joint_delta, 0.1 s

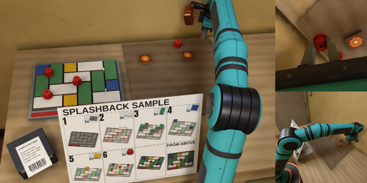R joints 26 30 67 -1 77 -82, 877 -401 84, 8 -5 -100, -83 55 -10, 25. Base. Camera 111 231 884, 54 -24 -81, -32 -95 6

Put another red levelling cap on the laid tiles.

R490482505505514454492 B500500500
